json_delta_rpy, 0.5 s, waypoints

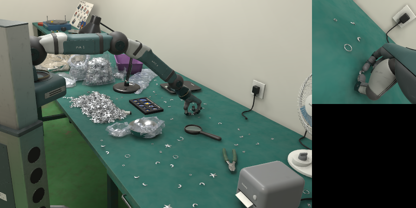R 655 -468 -2, 3 -2 -100, 77 -63 4, 5, tips 18 32 107, 18 60 108, 7 45 65. Base. Camera -850 -986 715, 83 40 -39, 45 -89 5

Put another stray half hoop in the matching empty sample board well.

{"arm": {"position": {"x": 11.7, "y": 45.5, "z": 33.9}, "rotation": {"roll": 1.4, "pitch": -0.8, "yaw": 1.2}, "grip": 0.00, "thumb": {"thumb_x": 0.0, "thumb_y": 1.6, "thumb_z": -1.4}, "index": {"index_x": 0.6, "index_y": -4.2, "index_z": -2.3}, "middle": {"middle_x": 0.0, "middle_y": 0.0, "middle_z": -0.1}}}
